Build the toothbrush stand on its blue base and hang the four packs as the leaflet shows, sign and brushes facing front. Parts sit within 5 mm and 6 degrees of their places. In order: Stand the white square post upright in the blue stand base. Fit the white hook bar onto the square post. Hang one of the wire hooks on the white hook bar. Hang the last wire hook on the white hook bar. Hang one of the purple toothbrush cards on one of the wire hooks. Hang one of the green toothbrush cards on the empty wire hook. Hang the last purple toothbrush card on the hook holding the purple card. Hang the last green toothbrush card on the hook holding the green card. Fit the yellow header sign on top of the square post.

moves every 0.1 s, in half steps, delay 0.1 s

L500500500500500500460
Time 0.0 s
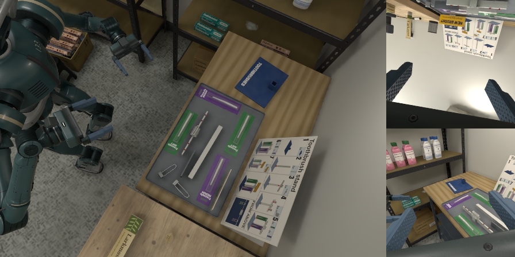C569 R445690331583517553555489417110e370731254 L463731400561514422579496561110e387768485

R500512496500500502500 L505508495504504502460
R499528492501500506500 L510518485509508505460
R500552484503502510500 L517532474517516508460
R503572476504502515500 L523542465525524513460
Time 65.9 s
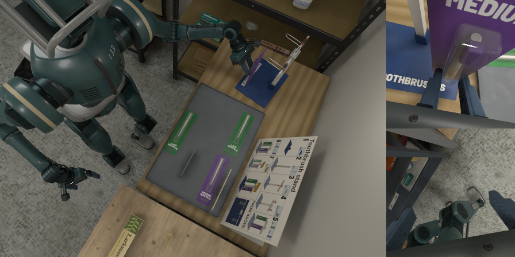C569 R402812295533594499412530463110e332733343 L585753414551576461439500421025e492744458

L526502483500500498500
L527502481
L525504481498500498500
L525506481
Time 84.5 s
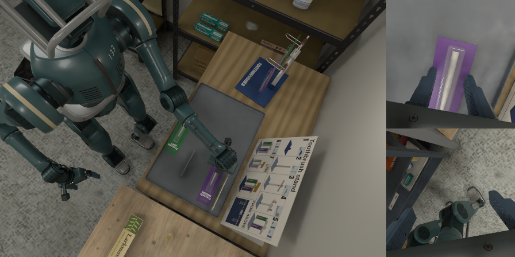C569 R402812295533594499412530463110e332733343 L550781312505599511590500457041e498722362

hold
L500500500
L500500500500500500497
hold
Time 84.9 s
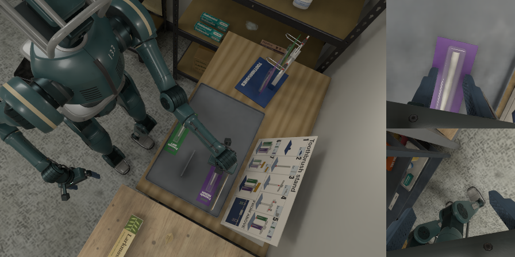C569 R402812295533594499412530463110e332733343 L550782312505599511590500457035e498722362

L500500500500500500497
L500500500
L500500500500500500497
hold
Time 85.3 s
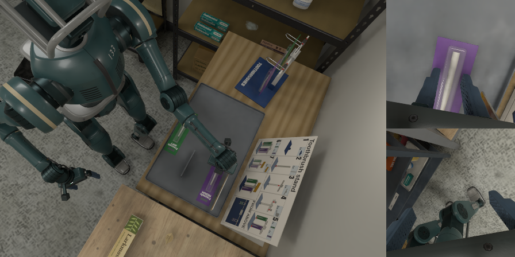C569 R402812295533594499412530463110e332733343 L550781312505599511590500457029e498722362

L500500500500500500497
hold
L500500500500500500497
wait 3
L500482500
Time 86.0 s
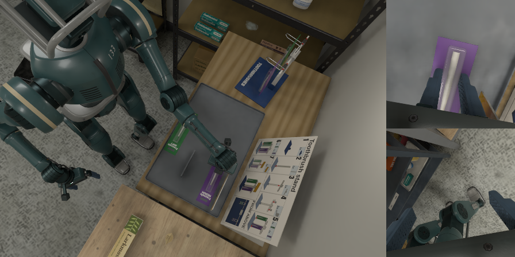C569 R402812295533594499412530463110e332733343 L550782312505599511590500457025e498722362

L500460500
L500434500
L502418502
L509400507495498495500
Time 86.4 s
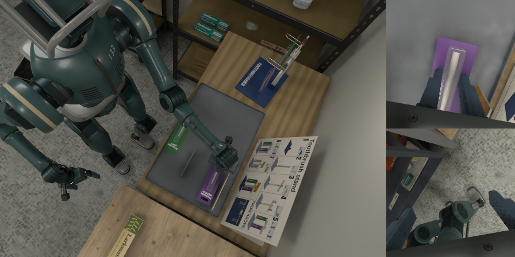C569 R402812295533594499412530463110e332733343 L550771312505599511590500457025e497721361

L522394517487494488500e503512510
L542414537474488481500e506540533
L561440558463486475500
L569456577453484474500
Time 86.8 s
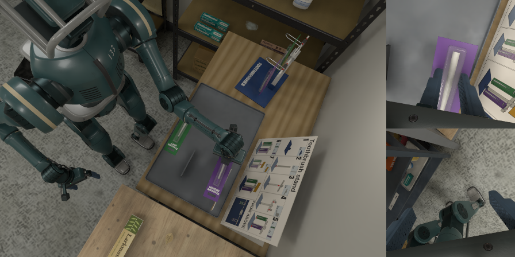C569 R402812295533594499412530463110e332732343 L557752317515599498592485464025e497729366

L568460589447484475500
L563466594443484475500
L558470598441482472500
L548476601440480476500
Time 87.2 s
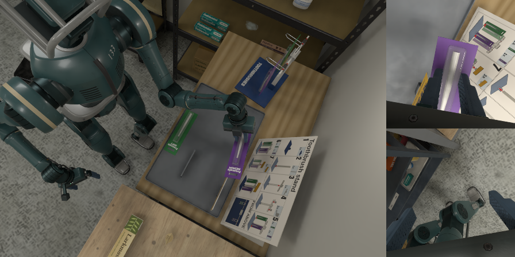C569 R402812295533594499412530463110e332732343 L570744335535586463589457486025e493742378

L539482604438480482500
L531488607437480486500
L524492612439478488500
L517498619438476492500
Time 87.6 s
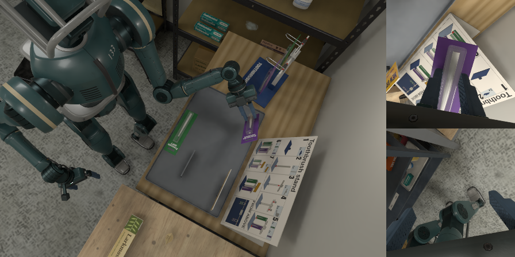C569 R402812295533594499412530463110e332732343 L578740358552556436583448522025e485750385

L511504618440474499500
L503512619443474503500
L497518623444472509500
L491528622448470514500
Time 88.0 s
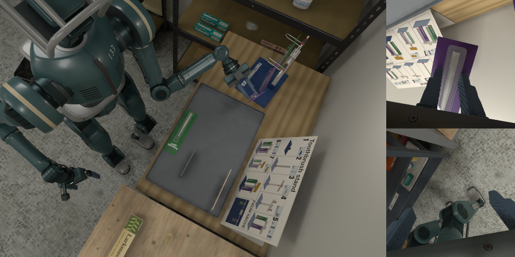C569 R402812295533594499412530463110e332732343 L580742384566526429575465557025e481753389

L489534620451470518500
L485546619462474517500
L484554613474480513500
L500554581487488508500
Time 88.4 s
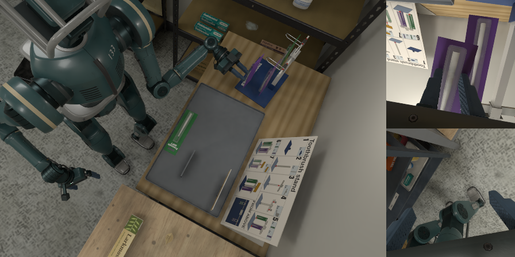C569 R402812295533594499412530463110e332732343 L577750410577513438563496577025e480756395

L526544535
L538530503
L534514484500500500500
L522502485
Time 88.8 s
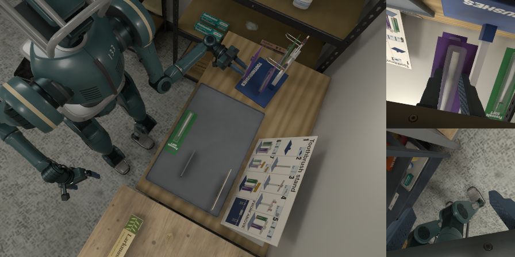C569 R402812295533594499412530463110e332732343 L582758417579512440561500579025e484756399

L509500491
hold
hold
L509498489
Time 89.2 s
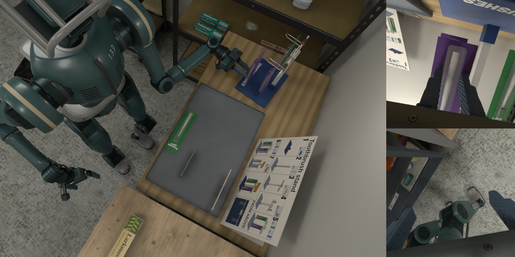C569 R402812295533594499412530463110e332732343 L584758415579512440561500580025e484755399

L521496480500500498500
L525498479
L525500481498500498500
L524502483498500498500
